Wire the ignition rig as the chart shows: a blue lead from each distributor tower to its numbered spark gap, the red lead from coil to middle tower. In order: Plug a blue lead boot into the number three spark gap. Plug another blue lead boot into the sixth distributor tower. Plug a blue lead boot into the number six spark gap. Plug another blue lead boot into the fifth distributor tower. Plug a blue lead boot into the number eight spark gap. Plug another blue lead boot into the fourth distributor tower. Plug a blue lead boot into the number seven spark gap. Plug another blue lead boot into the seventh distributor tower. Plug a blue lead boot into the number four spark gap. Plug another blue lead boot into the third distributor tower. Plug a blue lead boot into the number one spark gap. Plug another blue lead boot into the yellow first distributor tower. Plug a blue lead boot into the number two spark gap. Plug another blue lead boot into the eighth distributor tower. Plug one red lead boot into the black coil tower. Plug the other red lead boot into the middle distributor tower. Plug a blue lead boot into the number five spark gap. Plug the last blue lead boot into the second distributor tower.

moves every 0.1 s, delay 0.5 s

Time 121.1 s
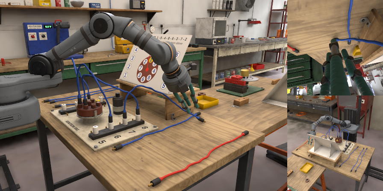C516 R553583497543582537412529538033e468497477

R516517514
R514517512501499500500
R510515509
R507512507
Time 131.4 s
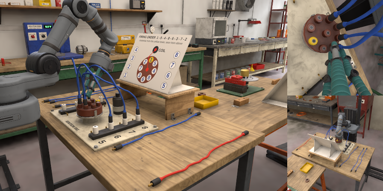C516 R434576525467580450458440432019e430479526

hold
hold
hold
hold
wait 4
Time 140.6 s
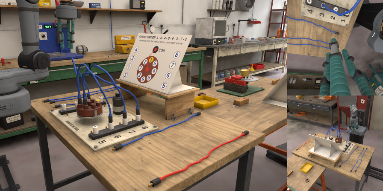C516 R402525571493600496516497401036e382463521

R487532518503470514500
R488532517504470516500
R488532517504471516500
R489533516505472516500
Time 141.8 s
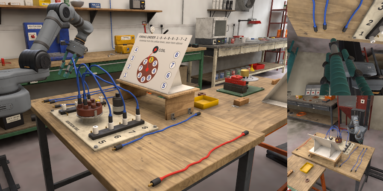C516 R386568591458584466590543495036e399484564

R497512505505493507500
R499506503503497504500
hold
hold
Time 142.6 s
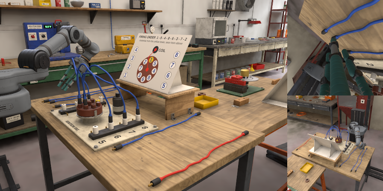C516 R379587600444570456555571544036e403509582

R484518484500499500500
R485519484
R486518486
R488515489500500500500
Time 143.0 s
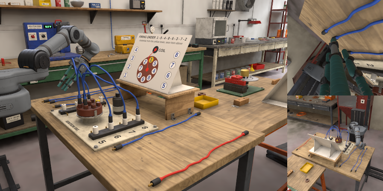C516 R379588599444571456555571544036e403509582

R491511492
R494508495
R497505497500500500464
R498502499
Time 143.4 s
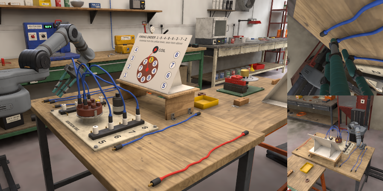C516 R372596592445570455554571544036e401507581

R499501499
hold
R500501500
hold
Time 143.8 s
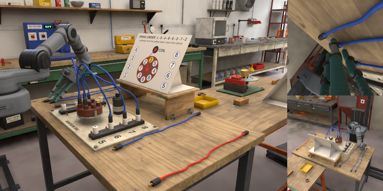C516 R368601588445570455554571544036e399507581

hold
R500499501
hold
R500497500
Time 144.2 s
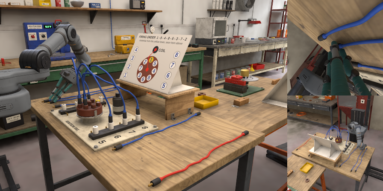C516 R367602588445570455554571544020e399507581

R500495499
R500490499
R500486500
R500484500
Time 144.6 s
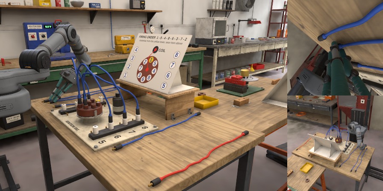C516 R367602588445570455554571544019e399507581

R499483499
R499484499
R500488500
R500494500
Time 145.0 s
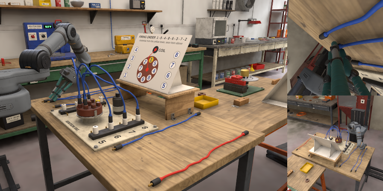C516 R367600588445570455554571544019e398505580

hold
hold
hold
hold
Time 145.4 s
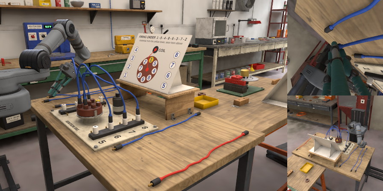C516 R367593588445571455555571545019e398501578

hold
hold
hold
hold
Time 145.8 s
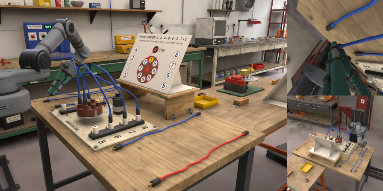C516 R367591588445570455554571544019e398500578

hold
hold
hold
hold
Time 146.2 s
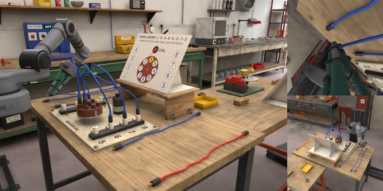C516 R367591588445570455554571544019e398500578

hold
hold
hold
hold
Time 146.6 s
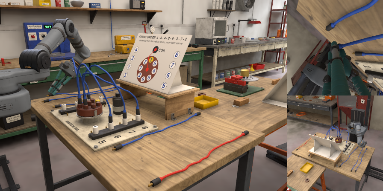C516 R367591588445570455554571544019e398500578

hold
hold
hold
hold
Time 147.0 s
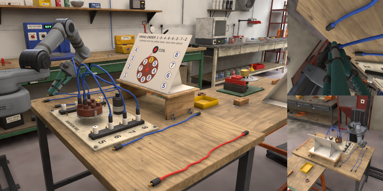C516 R367591588445570455554571544019e398500578

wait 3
R501499500499501499500
R509497499496504493500
R519495497493507487500
R528492495489511480500
R534491494487514475500
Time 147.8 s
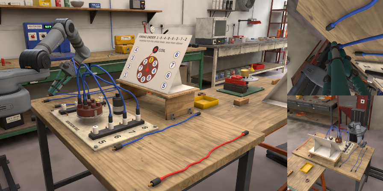C516 R367591588445570455554571544019e398500578

R536490494487515473500
R537490495488516472500
R537490495490516471500
R537490494491516471500
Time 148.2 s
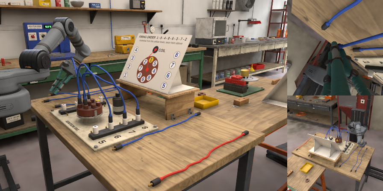C516 R371590587450573454564567537019e398498577

R537489494492517471500
R537489494493517471500
R536489494495516471500
R536489495496516470500
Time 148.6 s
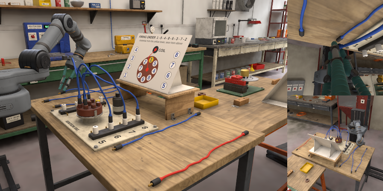C516 R387585585469580449591541508019e397493574

R537489495497516470500
R537489495499517470500
R537489494501516470500
R537489494502515469500
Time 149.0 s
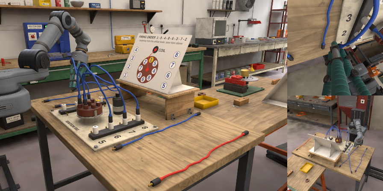C516 R403581583491583445598498481019e396491573

R536492493503514471500
R534497492503513474500
R527509488502508482500
R518519487501503491500
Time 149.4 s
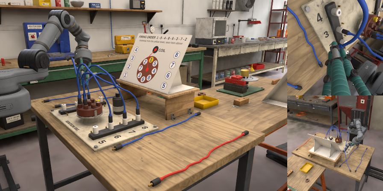C516 R419576581513580442580457458019e395489572

R508519491501501497500
R502514497
R500507500
hold
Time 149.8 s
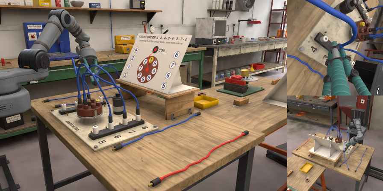C516 R435572578534573440544432442019e396490572

R500500500
hold
hold
R499501501
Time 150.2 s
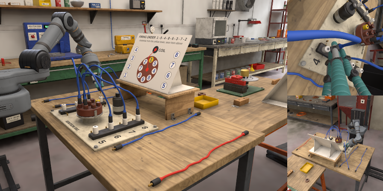C516 R440580574538570439536429440019e399492573

R499503501
R499506501
R500507501
R500507500
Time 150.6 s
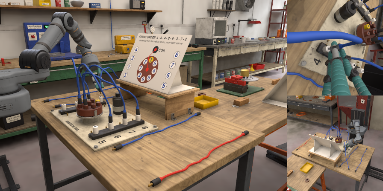C516 R440580574537570440536429440019e399492573

R500506500
R500506500
R500506500
R500504500
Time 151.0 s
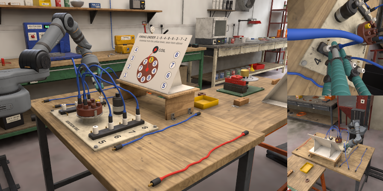C516 R439582574537570440536429440019e399493573

hold
hold
hold
R500505500
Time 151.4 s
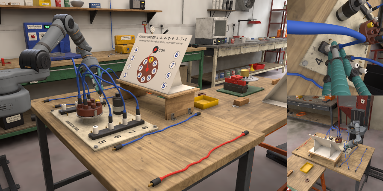C516 R439585574537570440536429440019e399495574

R501509499
R501510499
R501510500
R501512500
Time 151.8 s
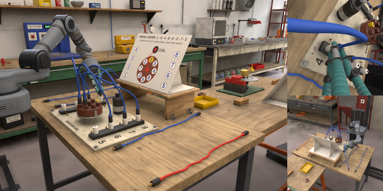C516 R439585574538570440536429440019e399495575

R501509500
R501509500
hold
hold
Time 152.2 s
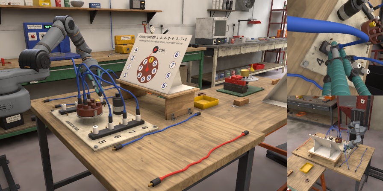C516 R439587574538570439536428440019e399497575

hold
hold
hold
hold
